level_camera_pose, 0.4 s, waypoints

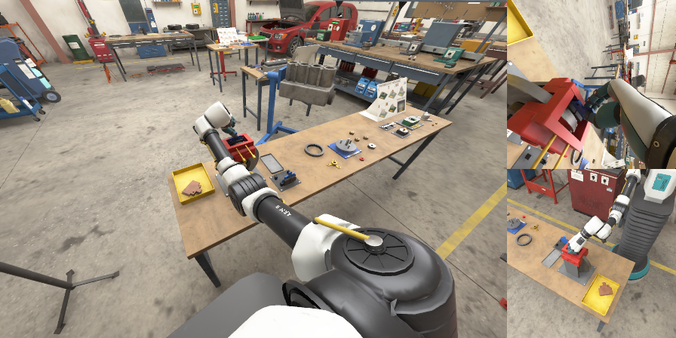R -89 458 692, 50 82 29, -53 3 85, 2, tips 15 38 125, 23 55 125, 6 54 125, -10 44 56, -22 42 51. Base. Head -35 44. Camera 748, 0 71 71, 100 0 0
R478614423550582529447503585002t500500500i500500500m500500500r500500500l500500500 B500500500 E500500

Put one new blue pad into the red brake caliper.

R478614423550582528447503585023t500490500i500511500m500511500r500499503l500499503
